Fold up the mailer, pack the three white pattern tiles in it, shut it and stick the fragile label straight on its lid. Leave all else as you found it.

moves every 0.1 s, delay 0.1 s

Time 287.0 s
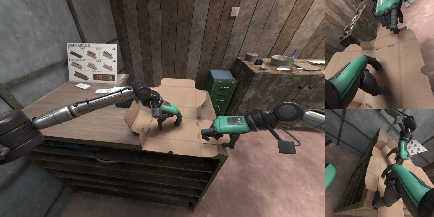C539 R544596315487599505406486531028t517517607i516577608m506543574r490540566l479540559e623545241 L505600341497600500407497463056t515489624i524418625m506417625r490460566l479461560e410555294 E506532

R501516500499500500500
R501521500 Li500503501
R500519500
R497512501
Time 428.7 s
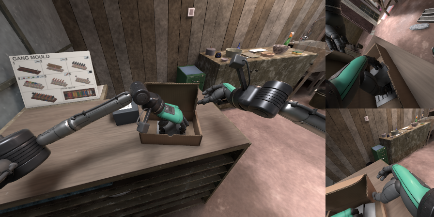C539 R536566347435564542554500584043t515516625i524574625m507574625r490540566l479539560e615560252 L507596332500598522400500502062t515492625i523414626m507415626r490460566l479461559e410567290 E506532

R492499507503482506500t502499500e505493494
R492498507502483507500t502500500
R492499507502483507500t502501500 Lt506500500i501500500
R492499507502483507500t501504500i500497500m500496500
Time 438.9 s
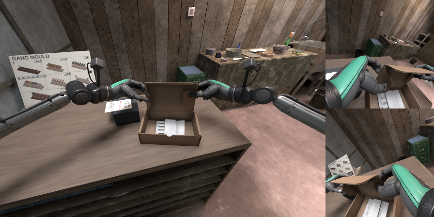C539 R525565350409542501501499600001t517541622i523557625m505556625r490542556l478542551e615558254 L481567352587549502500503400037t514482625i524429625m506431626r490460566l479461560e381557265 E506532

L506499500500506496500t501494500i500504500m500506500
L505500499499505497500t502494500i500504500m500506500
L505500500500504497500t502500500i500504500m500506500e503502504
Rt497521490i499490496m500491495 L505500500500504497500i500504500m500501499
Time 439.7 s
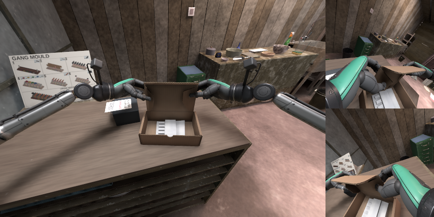C539 R525565350409542498497499600001t517540622i525556624m505555625r490542556l478542551e614558255 L485566352590542490487504401026t513479625i524439626m506437625r490460566l479461560e384560268 E506532

L503500503499502500500t502488498r500500498l500500498
L503500503500502500500t502488498m500504499
Lt501493499i500503499r500499498l500500498
Rt496521490i498491497m500491496 L501500501t501493499i500505499m500503500r500499498
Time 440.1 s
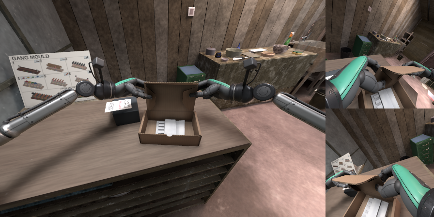C539 R525565350409542498497499600001t517540622i525557624m505555625r490542556l478542551e614558255 L486566353590542487484504401017t514472624i523439625m506440624r490460564l479461558e386561270 E506532

Lt501493499i500506499r500499498l500499498
Lt501491498i499506499m500504499r500500498
Lt501490497i499507498m500505498
Lt500489497i499507498m500506498r500500498l501500499
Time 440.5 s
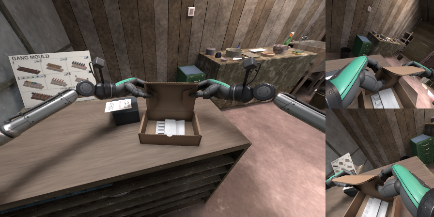C539 R525565350409542498497499600001t517540622i525557625m505556625r490542556l478542551e614558255 L486566353590542487484504401012t514469624i523442625m506443624r490459562l478460556e386561270 E506532

Lt500489497i499507498l501500498
Lt500490498i499507498m499505499r500499498
Lt500490497i499507498m499505498r500499498l500499498
L499499499t500489497i499508498m499506498r499499498
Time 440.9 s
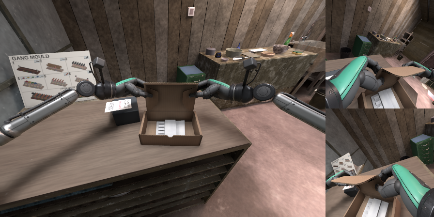C539 R525565350409542498497499600001t517540622i525557625m506556625r490542556l478542551e614558255 L486566353590542487484504401003t514464623i523446624m506447623r490459559l479460554e386561270 E506532

Lt500488496i499509497m500506497r499499498l500499498
Lt500486495m500507497
Rt495521489m500492496 Lt501483495i498510497m500507497r500499499
Lt501482494i497510496m499508497
Lt501480493i497511496m499509496
R500503499501499500500t495519491i498492497m500493497 L500500498502501501500t501478492i497513495m499510495
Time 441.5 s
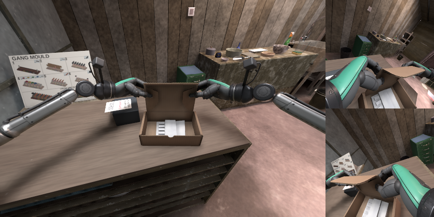C539 R525565350409542498497499600001t517541622i525557625m506556625r490542556l478542551e614558255 L486565353590542487484504401002t514465624i523447625m506449624r490457557l478459552e386561270 E506532

R499503496504497499500t494517492 L500501495505501501500t500482494i498511496m500509496r500500499
R499503493509495499500i498493497m499494497 L500503491508502500500t499486496i499509497m500506497l500500499
R498504490513493498500t494516492 L500504487512503500500t500484494i498509496m500507496
R497504489516492498500t494516493m500495498 L500506485514504501500t500482493i498510495
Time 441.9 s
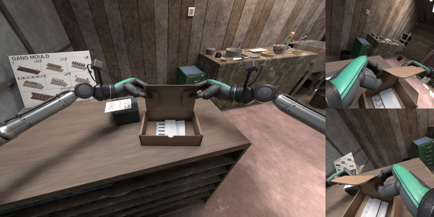C539 R524565348410543497493492599001t517540622i524556624m506556625r490542556l478542551e614560254 L486565351589544489483510402001t514465624i523447625m506449624r490457557l478459551e385561268 E506532

R496505488517492497500 L500507485515504501500t500480492i497511495m500509495
R496506488517492497500t495516493m500496499 L500508486516505501500t499481493
R496507488517493497500i499494498m500496498 L500509486516506502500t499482493
R496507488517493496500 L501509487517507503500
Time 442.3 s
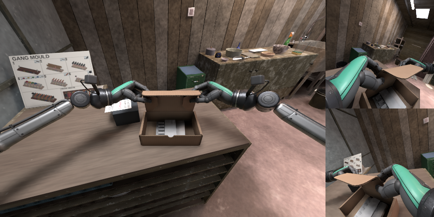C539 R524566343411546498483470594001t515539622i524556624m506555625r490542556l478542551e614566250 L485566346589546494478531408001t514465624i523447625m506449624r490457556l478459551e382564263 E506532

R496507488517493496500 L501510487517507503500
R496508489517493496500 L501510488517506503500
R496508489517494495500e495515491 L501510489517506504500
R497509489517494495500e495513492 L501511489518506504500t498480493i499509496m499508496
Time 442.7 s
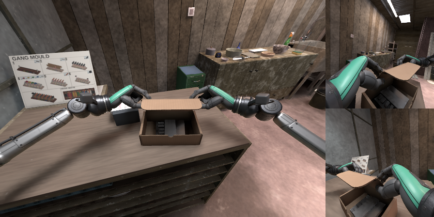C539 R524568339413550503473449582002t514539623i524556624m506555625r490542556l478542551e612573246 L485569340586550499469551420002t514466624i522448625m506449624r490457556l478459551e383570258 E506532

R497509489518494495500 L500511489518506504500
R497510489518494495500 L500512490518505504500
R497510489518495495500 L501512490518504503500e510520488
R497511489518497497500 L501513490518503502500
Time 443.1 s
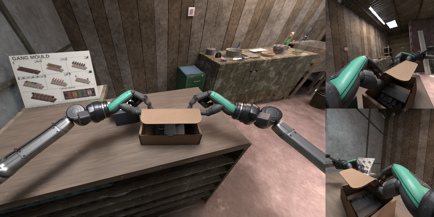C539 R524571334416554510464433565002t514538623i524556624m506555625r490542556l478542551e610579242 L485572336584554506461568438002t514467625i523448624m505450623r490457556l478459551e387579253 E506532

R497512489519498498500 L501515491518502501500t497479492i498508497m500507497
R498512491517499498500t498519492i499495499m500497499 L501514492517501501500
R498511493514499499500t498518492 L501513493514501501500t497480492i499507497
R498506496507499499500t499509497i499498500m500499500 Lt498490497i500504498m500503498
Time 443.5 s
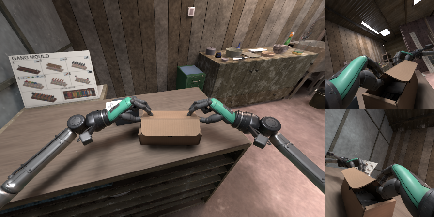C539 R523576331418552522461420545003t514538623i524556624m506555625r490542556l478542551e605587236 L485577333583552518459580457003t514467625i523448625m505450624r490457556l478459551e392588246 E506532

R499500499498499500500t499500500i500500499m500500499 L502502500498501500500t501500500i500500499m500500499
R502494503491499500500t500499500i500501500m500501500 L499497503490500500500t500501500i500499500m500499500
R506493504488500500500t500499500i501502500m500502500 L494494504487500501500t500501500i500498501m500498501
R512492505486501501500t500499499i500502500m500503500e515480506 L489493505486500501500t500501499i500498500m500498500
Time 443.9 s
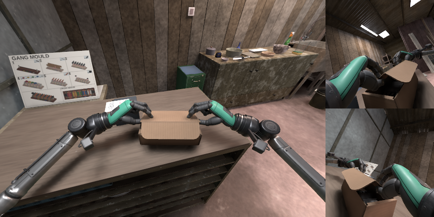C539 R524576330417552521461420544006t514535624i524557624m506556624r490542556l478542551e605587235 L485577332583552518459581458006t514469625i524447624m505449623r490457556l478459551e393589245 E506532

R517491505485501501500t500499499i500503499m500504500 L484492506485500500500t500502499i499499499m500498499
R522492505485501502500t500492500i500510500m500512500r500498503l500498502 L479493506484499499500t500506499i500490499m500488500r500501504l501502502
R527493505485502503500t501485501i500517501m500516501r500498506l500498506 L474493506484498498500t501512499i500484499m500481500l501502505e483478498
R526494504486503503500t501482501i500519501m500518501r500498506 L474494505486497497500t501514500i500479499m501479501r500503504l501502505e485481495
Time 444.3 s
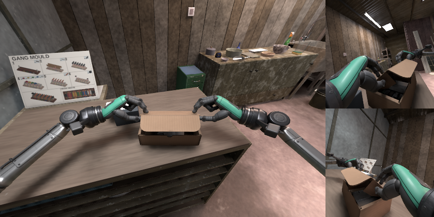C539 R530573332417554511462430561016t514532623i524563624m506562625r490542557l478541551e611580237 L479575334583555507459570441016t514473624i524440625m505442624r490458557l478459551e386581247 E506532

R521495503489503502500t501483500i499516500m500516500r500500503l500500503 L479495503490497498500t501515500i499475498m501481501r500501505
R513498501494502502500i499508500r500500502l501500502 L487498501494498499500i499484500r500501505l500500502
R506499500t500495500r500500502 L494499501497500499500t500504500i500496501r500499503l500500502
R502500500499500500500r500500502l500500502 Lr500500502
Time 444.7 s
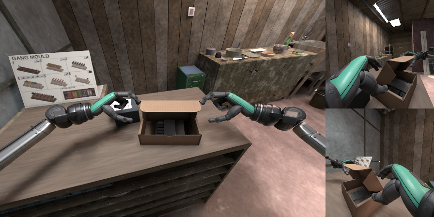C539 R538571333415553505467439572057t515511624i524584625m506583625r490540563l478540557e614575236 L470573336585553502464561430060t515490624i523412624m506418625r490460564l479461557e382574246 E506532

Rr500500502l500500502 L500500500500500500500i501504501l500500502
Rr500500502
hold
hold
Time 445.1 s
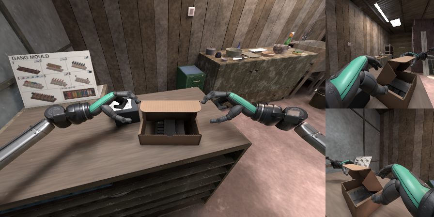C539 R539571333415553505467440573059t515510624i523584625m506585625r490540565l478539559e614575236 L470573336585553501464560429060t515491624i524415625m506416625r490460566l478461559e382574245 E506532

hold
hold
R500499499
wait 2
L500499500
R500500501501499498500t500494500i500506500m500505500 L500496501499499502500
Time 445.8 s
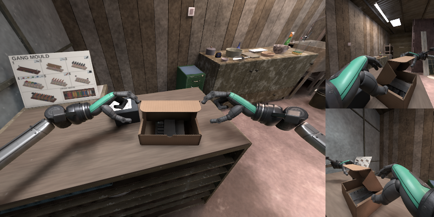C539 R539571333415553505467440573059t515510624i523584625m506585625r490540566l479539560e615574235 L470573336585553501464560429060t515491624i524416625m506416625r490460566l478461559e382574245 E506532

R500499504503497495500t500488500i500512500m500511500 L500492501499497505500
R501498509504494491500t500484500i500515500m500515500 L501486501498496509500
R501498512506492488500t500485499i500516499m500516500 L502481501496494512500
R501498513507490486500t500490499m500511500 L503477502495493514500
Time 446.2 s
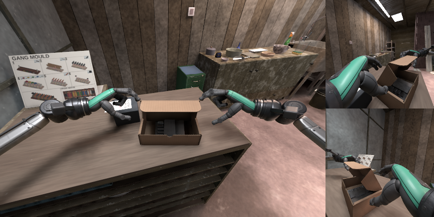C539 R539571335420560503457440568088t515495624i524599625m506598625r490540566l479539560e614574239 L470569336580560503462555426060t515491624i524416625m506416625r490460566l478461559e378567247 E506532

R501498514507490485500 L502476502495492515500
R502498514507490485500 L501475502496491515500
R501498514507490485500 L501475502495491515500
R501498514508490485500t500499500 L501474503495491515500
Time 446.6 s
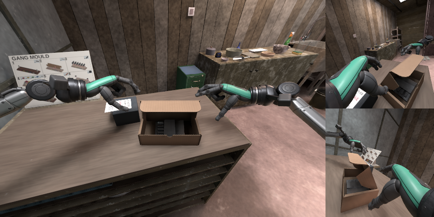C539 R540571341434575499436445554096t515488623i524606624m506606625r490540566l479539560e610571251 L470560337565576507460542418060t515491624i524416625m506416625r490460566l478461559e374548251 E506532

R500498514508490485500 L502475504495491515500
R501498514507489485500 L505477503495491515500
R501498514507489484500 L510481501495491515500
R501498513508490484500e489481523 L519488498496492515500
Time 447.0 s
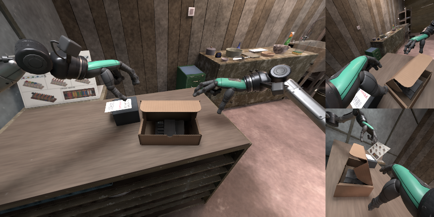C539 R541571347452588499418456537096t515487623i524606624m506606625r490540566l479539560e606566262 L471551338546589508463527411060t515491624i524416625m506416625r490460566l478461559e378551262 E506532

R499500513508490485500 L529495495496492515500
R495503513507490487500 L538500493496493514500
R488509512505490490500 L543505491496493514500
R479516512503491494500 L544507491496493514500
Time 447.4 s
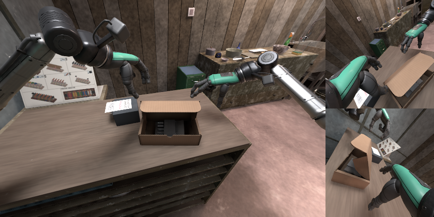C539 R541573352471596503407471520096t515488623i524606624m506606625r490540566l479539560e600560272 L483550336526596506469514406060t515491624i524416625m506416625r490460566l478461559e392551281 E506532

R471522512502491497500 L544507491496493513500
R466525511501491499500 L542506491496493512500
R464526510500491499500 L538506492496494511500e548482524
R464525507500493500500 L529504493498495509500e534482515
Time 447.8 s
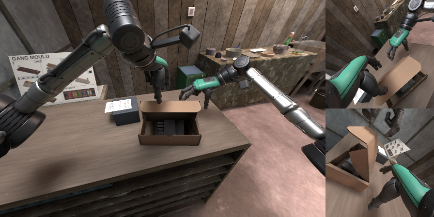C539 R529582357474597501404474507096t515488623i524606624m506606625r490540566l479539560e589560279 L500553332507600502477504403060t515491624i524416625m506416625r490460566l478461559e413547297 E506532

R466523504501495500500 L518502496499497506500e521485508
R468519501501497500500 L508500497
R471517499500497500500
R479512498 L500500500500500500500
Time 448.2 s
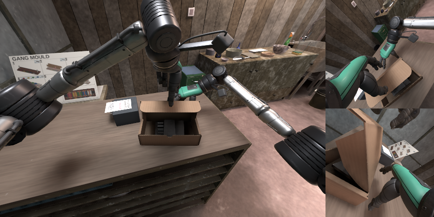C539 R515591359474597500403474500096t515488623i524606624m506606625r490540566l479539560e578561284 L506554331500600501481500402060t515491624i524416625m506416625r490460566l478461559e424541301 E506532

R487508499
R494503500501500500500
hold
R500500499
